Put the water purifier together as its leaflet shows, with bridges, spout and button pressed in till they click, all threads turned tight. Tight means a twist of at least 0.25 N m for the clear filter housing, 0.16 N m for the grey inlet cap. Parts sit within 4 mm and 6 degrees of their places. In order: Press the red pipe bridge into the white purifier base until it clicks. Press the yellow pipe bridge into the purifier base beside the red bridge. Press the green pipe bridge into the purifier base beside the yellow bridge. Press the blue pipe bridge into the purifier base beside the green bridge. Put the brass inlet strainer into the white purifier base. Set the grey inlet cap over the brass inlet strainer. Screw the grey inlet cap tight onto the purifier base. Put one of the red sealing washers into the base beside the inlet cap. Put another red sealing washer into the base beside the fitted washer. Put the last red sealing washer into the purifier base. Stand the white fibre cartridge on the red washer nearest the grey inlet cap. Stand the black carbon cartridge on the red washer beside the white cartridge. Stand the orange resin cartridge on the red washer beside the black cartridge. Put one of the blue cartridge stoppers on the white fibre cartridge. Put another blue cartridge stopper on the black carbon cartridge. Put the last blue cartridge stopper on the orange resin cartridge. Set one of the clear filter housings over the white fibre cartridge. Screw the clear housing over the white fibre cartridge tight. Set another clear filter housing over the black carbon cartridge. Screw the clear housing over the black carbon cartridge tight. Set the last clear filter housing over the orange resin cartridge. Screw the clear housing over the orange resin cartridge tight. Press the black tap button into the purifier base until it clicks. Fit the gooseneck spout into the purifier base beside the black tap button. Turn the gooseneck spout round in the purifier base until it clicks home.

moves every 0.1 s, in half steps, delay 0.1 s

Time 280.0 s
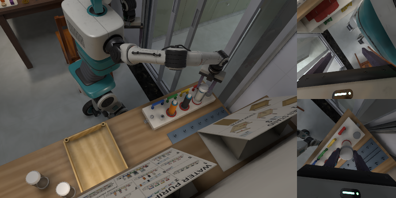C558 R605748427500600501586500449057e542654395 L489737500500600500401500488128e448628548

R501500498499524502500
hold
hold
R500500500500500500511
hold
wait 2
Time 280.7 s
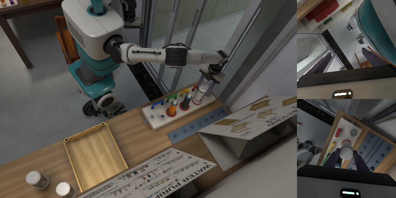C558 R605748427500600501575500434057e542653396 L489738500500600500401500488128e448628548

hold
hold
R498500499500492500500
R498500499500466500500
R500500500500436500500
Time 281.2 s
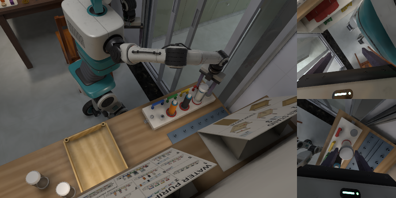C558 R605748427500600501579500439068e542653396 L489738500500600500401500488128e448628548

R500502500500412500500
R500502500500398500500
R500500500500394500500
R500500500500394500500
R500500500500392500500
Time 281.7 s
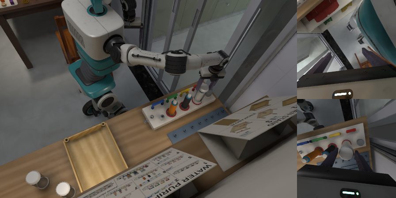C558 R605748427500600501598500522068e543658392 L489737500500600500401500488128e448628548

R500500500500392500500
R500500500500394500500
R500500500500394500500e502526486
R500500500501392498500
R500502500500392500500
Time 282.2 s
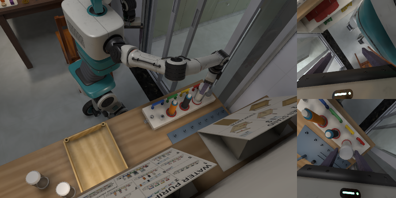C558 R605748427499600500533500594068e543663388 L489738500500600500401500488128e448628548

R500500500500394500500
R500500500500394500500
R500500500500392500500
R500500500500392500500
R500500500502394501500
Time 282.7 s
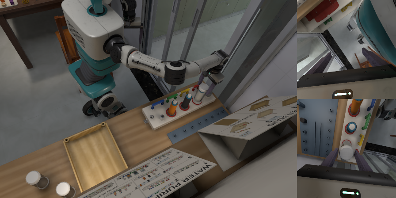C558 R605748427500600499437501578068e543667386 L489737500500600500401500488128e448628548

R500500500502394501500
R500500500500392500500
R500500500500392500500
R500500500500394500500e500514494
R500500500500394500500
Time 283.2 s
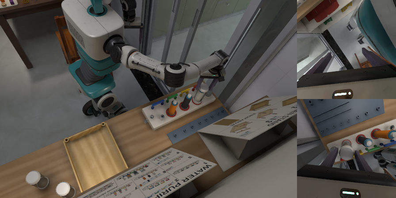C558 R605748427500600500401500488068e543670385 L489738500500600500401500488128e448628548

R500500500500392500500
R500500500500392500500
R500500500500392500500
R500500500500396500500
R500500500500408500500
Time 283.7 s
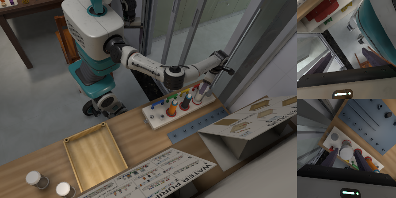C558 R605748427501600500458500409068e543672384 L489737500500600500401500488128e448629548

R500500500500426500500
R500500500500460500500
R500500500500488500500
hold
R500500500499500502483
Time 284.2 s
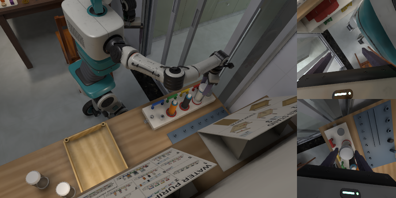C558 R605748427501600501501501400068e543673384 L489737500500600500401500488128e448629548

hold
R500500500500500500500
R500500500
hold
hold
R500500500500508500493e498506496
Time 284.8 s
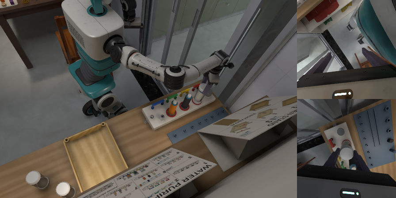C558 R605748427500600500501500400057e543672384 L489737500500600500401500488128e448629548

R500500500500534500504e498506496
R500500500500562500500
R500500500500586500500
R500500500500598500500
R500500500500604500500
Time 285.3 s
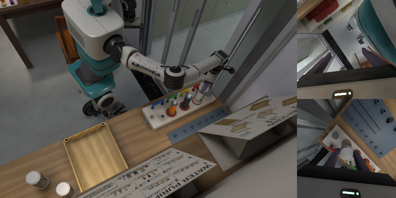C558 R605748427500600500451500413057e543672384 L489738500500600500401500488128e448628548

R500500500498604499500e500498500
R500500500498604499500
R500500500500604500500
R500500500500604500500
R500500500500604500500
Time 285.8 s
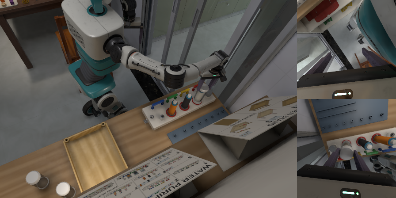C558 R605748427500600500400500492057e543671385 L489738500500600500401500488128e448628548

R500500500500606500500
R500500500500606500500
R502500501500604500500e500492506
R502500501500604500500
R500500500500604500500
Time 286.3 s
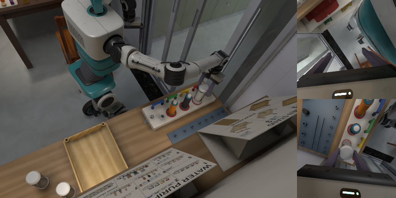C558 R605749427500600500439500579057e543668386 L489738500500600500401500488128e448628548

R500500500500604500500
R500500500499604502500e502490507
R501500498499604502500
R501500498500604500500
R501500498500604500500
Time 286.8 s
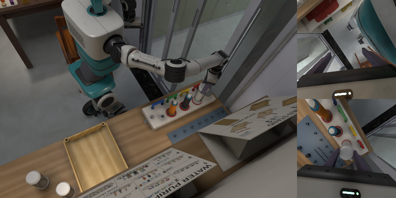C558 R605749427500600500532500595057e543665387 L489737500500600500401500488128e448628548

R501500498499604502500
R501500498499606502500
R501500498499606502500
R501500498499604502500
R501500498499604502500e500482516
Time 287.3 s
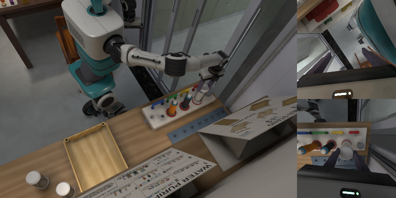C558 R605749427500600501599500516057e542658391 L489737500500600500401500488128e448628548

R501500498499602502500
R501500498499590502500
R501500498499572502500
R501500498499540502500
hold
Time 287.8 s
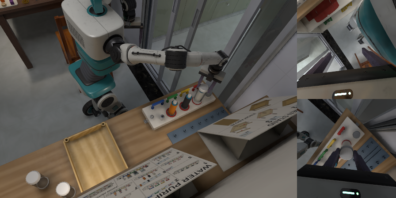C558 R605749427500600500587500450058e542655394 L489737500500600500401500488128e448628548

R500500500500508500500
hold
hold
R500500500500502500510
R502500501500500500500
hold
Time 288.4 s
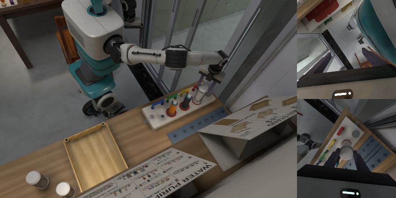C558 R605749427500600500585500448057e542654395 L489737500500600500401500488128e448628548

hold
hold
hold
hold
R500480500
R498458499500498500507
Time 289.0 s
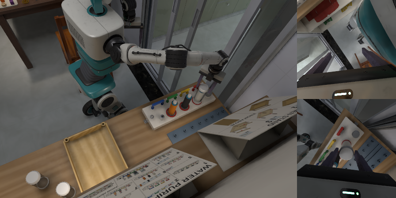C558 R605748427500600500585500448067e542654395 L489738500500600500401500488128e448628548

R493454496500484500500
R487466491500470500500
R483478486500454500500
R477486483500440500500e483516462
R474490481500432500500
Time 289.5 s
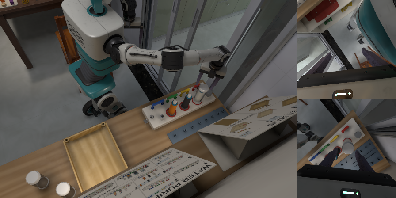C558 R602739425500600500596500473074e538652391 L489738500500600500401500488128e448628548

R473490479500430500500
R474490481499430502500
R473490482499430502500
R473488479499430502500
R473488479500428500500
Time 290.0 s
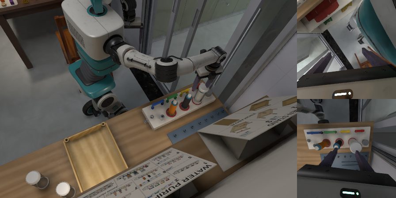C558 R595736419500600500592500538074e532657381 L489738500500600500401500488128e448628548

R473490479500428500500
R473490479499430502500
R474488481499430502500
R473488479499430502500
R473490479500430500500
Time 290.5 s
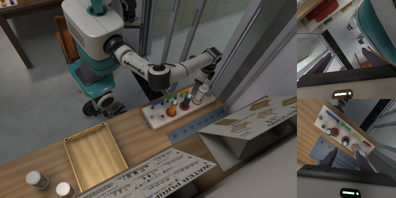C558 R587733414500600500548500588074e526659373 L489738500500600500401500488128e448628548

R474490481500432500500
R477490483500440500500
R482492487499450502500
R487494491499464502500
R491496492500476500500
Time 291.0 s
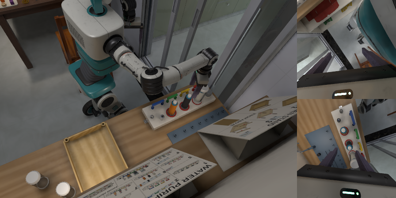C558 R581730409500600500494500600074e519660369 L489737500500600500401500488128e448628548

R495498496502488501500
R498500499
hold
hold
hold
Re495470512
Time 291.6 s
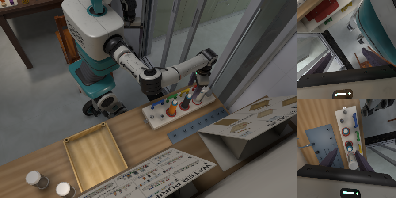C558 R580730409499600500487500599074e518660368 L489737500500600500401500488128e448628548

Re489442528
Re489432538
Re490434542
Re492436546
Re493440552
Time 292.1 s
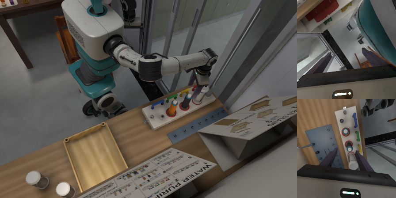C558 R580730409499600500487500599074e516646376 L489737500500600500401500488128e448628548

Re496446554
Re499464538
hold
hold
hold
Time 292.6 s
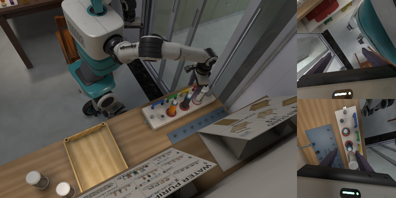C558 R580730409499600500487500599074e515635386 L489737500500600500401500488128e448628548

hold
hold
B495500495
B485500485
B473501473
R495498493 B462501462
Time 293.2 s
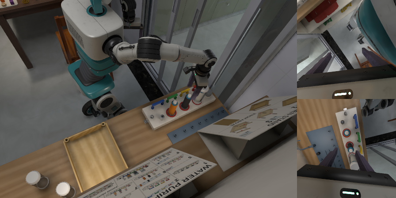C558 R578730405499600500489500599074e511635383 L488738498500600500400500490128e448628546

B453502453
B446503446
L498500499 B440503440
R497498497 B436503436
B435504435
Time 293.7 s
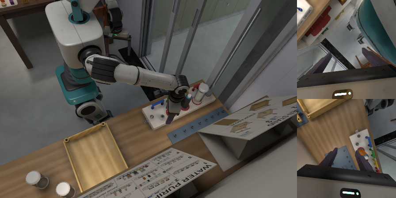C558 R541730365499600500507500600074e472635356 L470738473500600500400500509128e440628528

B436504435
B438504437
R500500503 B442504442
B449503448
L502500501 B457502456
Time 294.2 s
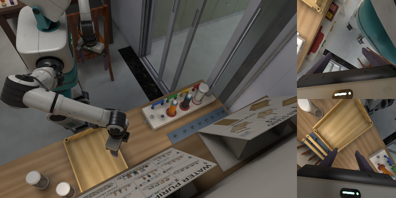C558 R477730321500600501533499595074e404635330 L437737444500600500406500534128e421628504

B467501466
R504500501 B477500477
R506500502 B489500489
R506502502499500502500
hold
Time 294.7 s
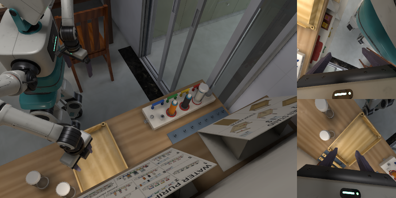C558 R452730310500600501541499591074e385635326 L424737436501600500410501543128e415628498

hold
hold
hold
hold
R500500500500498500500
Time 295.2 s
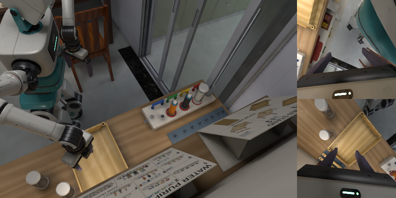C558 R454730311500600500541500591074e386635326 L425737436500600500410500543128e415628499

R495502496500490500500e490514487
R491506492500482500500e481526473
R489510488500468500500e478528473
R486514483500456500500
R480516477500446500500
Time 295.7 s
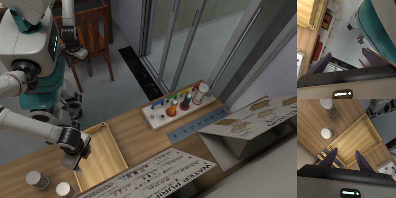C558 R452731309500600500528500596074e382639322 L425737436500600500410500543128e415628498

R477518475500440500500
R474520475500436500500
R475520474500432500500
R475518474500432500500
R475518474500434500500
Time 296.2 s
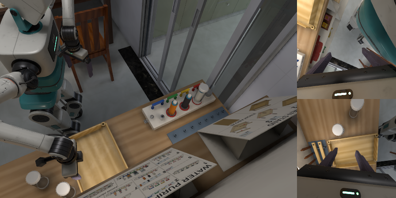C558 R446736302500600500471500596074e375647317 L425738436500600500410500543128e415628499

R474518472499434502500
R474520472499432502500
R475520474500432500500
R477518472500432500500
R477518472500432500500
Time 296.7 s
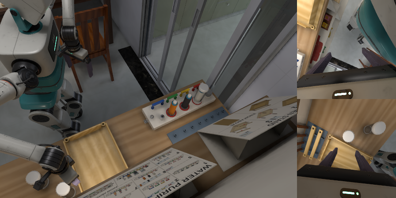C558 R439742295500600500420500560074e369653314 L425738436500600500410500543128e415628499

R475518474500434500500
R475518474500434500500
R477518475499436502500
R480516477499446502500
R483512483500456500500
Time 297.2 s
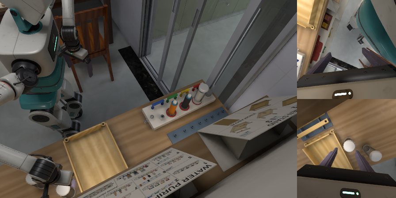C558 R432747288500600500400500501074e364658313 L425737436500600500410500543128e415628499

R488508487500466500500
R492506491500478500500
R497504497500490500500
hold
hold
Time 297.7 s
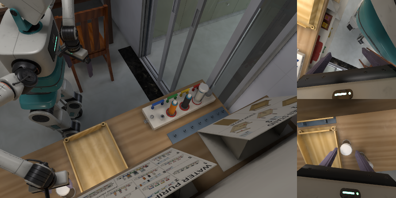C558 R429749284500600500404500474074e363660312 L425738436500600500410500543128e415628499

hold
R500520500
R500540500
R502546501499500502500
R502540501
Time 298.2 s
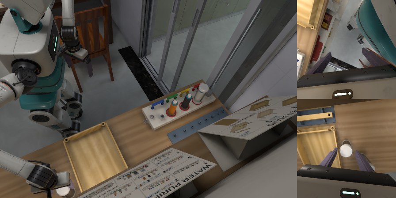C558 R429754284500600500403500474074e364661312 L425738436500600500410500543128e415628498

R500524500
hold
R500500500
R500500500500500500460
R500500500500500500460
R500500500500500500460
hold
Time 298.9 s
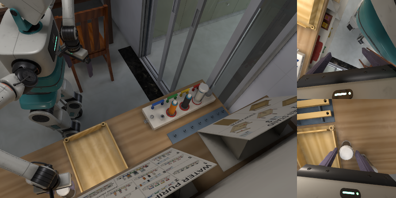C558 R429759285500600500403499474074e365663311 L425738436500600500410500543128e415628498

R500498500500500500460
R500500500500500500460
R500500500500500500490
R500500500500500500490
R500500500500500500490
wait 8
R503500500
hold
hold
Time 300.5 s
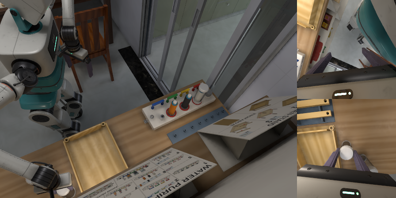C558 R430759285499600500403499474056e366663310 L425738436500600500410500543128e415628498

R500500500
R500496500
R500478500
R500452500500504500500
R500424503500514500500
R505406510500524500500
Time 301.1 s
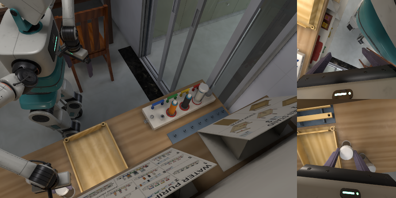C558 R430752285500600499403499476056e364661311 L425738436500600500410500543128e415628498

R518406528500530500500
R532414549501532498500
R540424564501530498500
R545430570500530500500
R547432574500530500500
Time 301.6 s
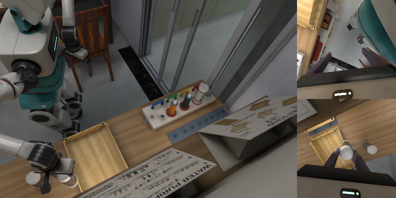C558 R437728296500600499400500504056e364653315 L425738436500600500410500543128e415628498

R547432572501530498500
R545434567501528498500
R542438565501526498500
R532452551501520498500
R523468535501514498500
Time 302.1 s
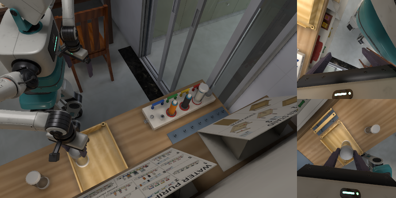C558 R449710315500600499405500530056e373645318 L425738436500600500410500543128e415628498

R513484516
hold
hold
hold
B503500503
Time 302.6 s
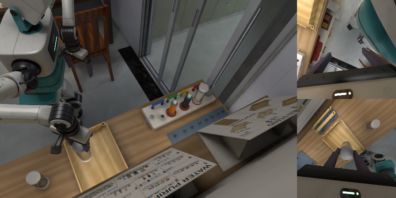C558 R451708318500600500406500534056e376643320 L425738436500600500410500543128e415628498

B512500513
B524501527
R507500504 B536501541
B546502552
B554503562
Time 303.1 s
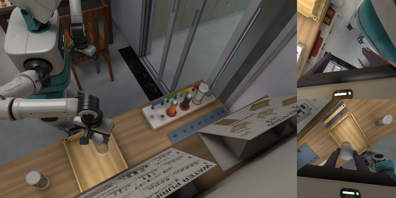C558 R474707329501600500403501525056e394643323 L436737444501600500406501534128e420628504

R503500503 L500500503 B560504568
B563504572
B563504573
B561504571
B557504566
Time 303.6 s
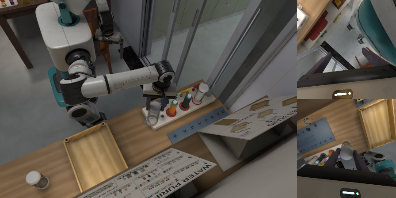C558 R532708370500600500400500498056e455642343 L465738472500600500400500508128e433628524

B551503558
B542502548
B531501537
R495498496 B519501523
R494498495 B508500509
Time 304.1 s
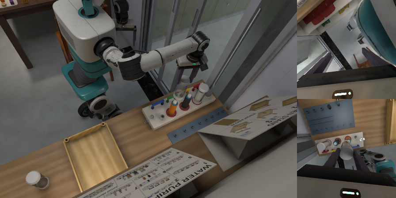C558 R565708409500600499402500480056e498642369 L480738495500600500401500489128e439628542

R495498493 L498500496
hold
hold
hold
hold
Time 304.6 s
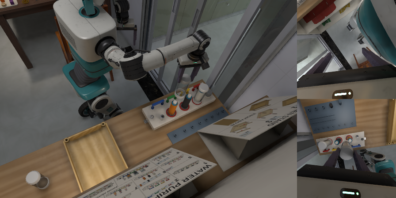C558 R565708409501600500402501479056e500643371 L480738496500600500401500489128e440628543

hold
hold
R506502502500490500500
R515504505500480500500
R522508505500472500500
R526508507500468500500
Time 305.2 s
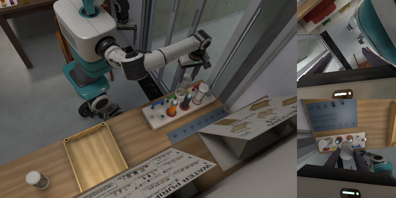C558 R567708410500600500404500472056e502644371 L480738496500600500401500489128e440628544

R526508509500466500500
R526508507500466500500
R526510507500466500500
R528510508500464500500
R528508508500464500500
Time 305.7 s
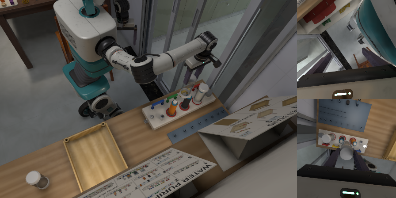C558 R574711412500600500418500443056e510648372 L480738496500600500401500489128e440628544

R525508508500466500500
R525508508500466500500
R525508508500466500500
R520508507500472500500
R516506503498480499500
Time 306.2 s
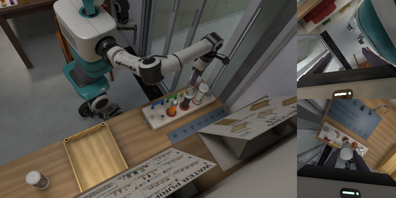C558 R581713414499600500441499419056e518652375 L480738496500600500401500489128e440628544

R509502502498490499500
hold
hold
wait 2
R498498499
hold
